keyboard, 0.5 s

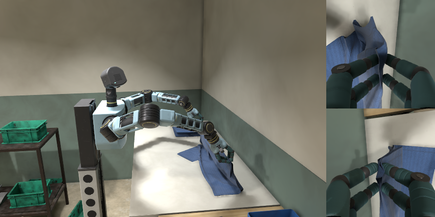R 330 596 1130, 58 81 5, -81 58 -7, 1, tips 19 -10 129, 19 7 128, -19 8 128, -19 -9 129. L 269 598 1714, 58 82 5, 81 -58 8, 1, tips 19 10 129, 19 -7 128, -19 -7 129, -19 9 130. Base. Camera 801, -1 27 96, 100 2 0

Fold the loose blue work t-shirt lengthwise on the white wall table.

R> a41 f32 s3 l1 x1 L> a37 f31 s3 l1 x1
